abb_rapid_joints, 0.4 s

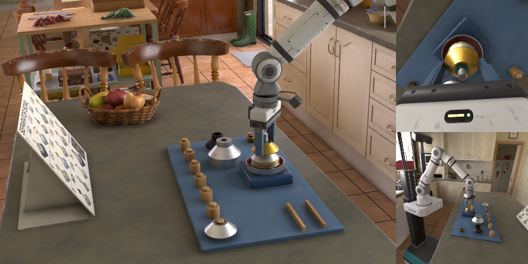R joints -12 25 107 -2 46 32, 558 101 1007, 3 -1 -100, 32 95 0, 74. Torso joints 537. Base. Camera 490 1556 1646, 16 -91 -38, -99 -15 -5
MoveAbsJ [-12.0,25.1,107.5,-1.6,45.9,31.7], vmax, fine, tool0;
g_MoveTo 74.1;
Set_torso [536.5];
Set_base [0.0,0.0,0.0];

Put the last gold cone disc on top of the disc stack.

MoveAbsJ [-12.0,26.8,108.2,-1.6,43.5,31.3], vmax, fine, tool0;
g_MoveTo 88.1;
